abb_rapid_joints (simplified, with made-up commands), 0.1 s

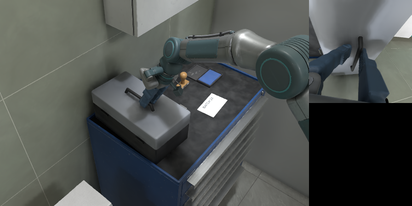R joints 10 45 74 27 45 -24, 773 -44 160, 35 27 -90, -2 96 28, 25. Torso joints 243. Camera 180 500 911, 52 -52 -68, -70 -71 0
MoveAbsJ [9.6,45.2,74.4,27.1,44.9,-24.5], v10, fine, tool0;
g_MoveTo 25.1;
Set_torso [242.9];

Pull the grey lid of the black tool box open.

MoveAbsJ [9.6,45.3,74.4,27.1,45.0,-24.5], v10, fine, tool0;
g_MoveTo 0.1;
